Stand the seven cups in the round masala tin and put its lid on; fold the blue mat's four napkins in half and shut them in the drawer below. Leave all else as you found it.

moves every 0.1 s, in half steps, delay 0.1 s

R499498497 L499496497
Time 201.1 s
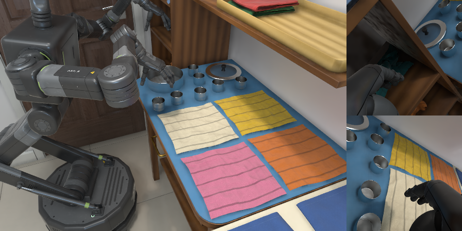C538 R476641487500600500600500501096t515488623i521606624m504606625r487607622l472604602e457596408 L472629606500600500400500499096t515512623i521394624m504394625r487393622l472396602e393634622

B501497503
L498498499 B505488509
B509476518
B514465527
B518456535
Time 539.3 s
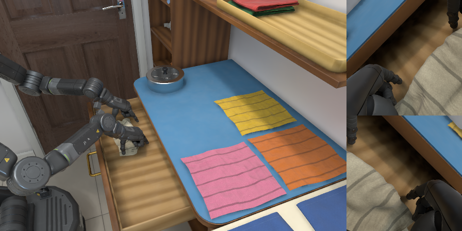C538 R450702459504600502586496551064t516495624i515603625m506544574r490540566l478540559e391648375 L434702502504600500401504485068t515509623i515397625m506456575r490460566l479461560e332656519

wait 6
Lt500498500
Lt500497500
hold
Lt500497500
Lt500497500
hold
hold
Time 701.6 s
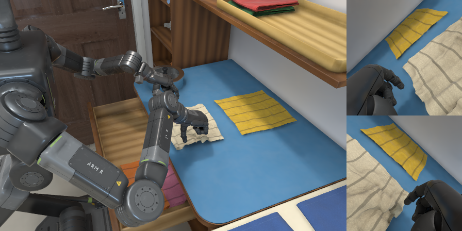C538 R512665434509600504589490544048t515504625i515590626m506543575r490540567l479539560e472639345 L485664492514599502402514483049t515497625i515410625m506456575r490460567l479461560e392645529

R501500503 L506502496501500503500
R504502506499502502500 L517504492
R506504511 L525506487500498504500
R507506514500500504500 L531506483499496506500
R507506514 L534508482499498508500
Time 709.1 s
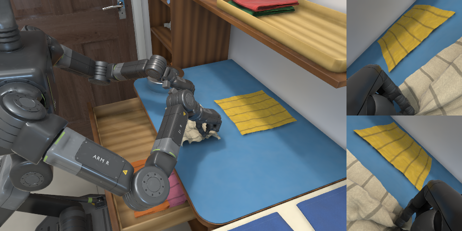C538 R524669442507600503589492544000t515530624i518543623m507545563r490543556l478542551e476638355 L507669489508600502402508480000t506462622i519464619m506455563r490457556l478459551e411645518

hold
hold
hold
R498494499 L498494499
R496486498 L496488498
R494476498e509486499 L494476498e505488509
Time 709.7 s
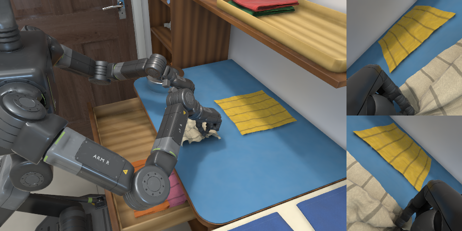C538 R524668442507600503589492544000t515530624i518543623m507545563r490543556l478542551e476637355 L506668489508600502402508480000t506462622i519464619m506455563r490457556l478459551e412645518

R493468497 L493468497
R493464497 L493462497
R491462496 L491462496
R491460496 L491458496
R491460496 L491460496
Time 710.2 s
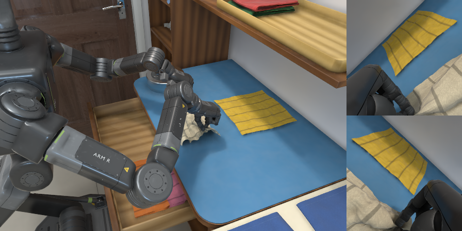C538 R522659442507600504589492544000t515530624i518543623m507545563r490543556l478542551e478634355 L505659488508600502402508480000t506462622i519464619m506455563r490457556l478459551e414641520

R486460496 L487460494
R481458494499500502500 L482458492
R473458491 L475460492
R470458489 L472460490499500502500
R470460489 L470460489
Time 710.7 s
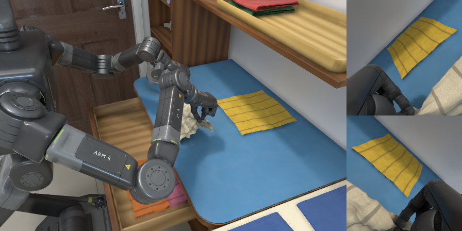C538 R518649440507600503589493544000t515530624i518543623m507545563r490543556l478542551e480631355 L500649487508600502402508480000t506462622i519464619m506455563r490457556l478459551e415639522

R474464489 L472462490
R482472492 L479472493
R486480496499500502500 L487482494
R492490499 L494490498
hold
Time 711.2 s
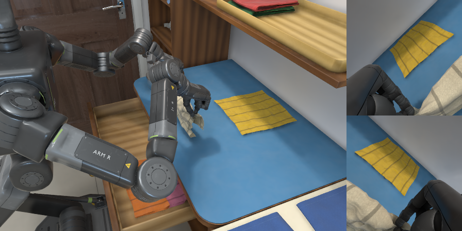C538 R512642438506600503589493544000t515530624i518543623m507545563r490543556l478542551e481629355 L495642485507600501402507480000t506462622i519464619m506455563r490457556l478459551e416637522

L498498499
hold
hold
hold
hold
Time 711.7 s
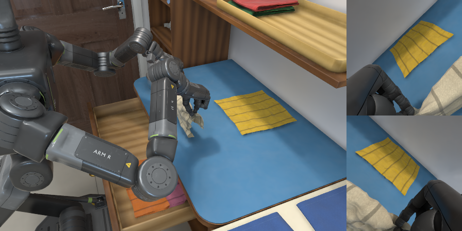C538 R512642438506600503589493544000t515530624i518543623m507545563r490543556l478542551e481629355 L495642485507600501402507480000t506462622i519464619m506455563r490457556l478459551e416637522

hold
hold
hold
hold
hold
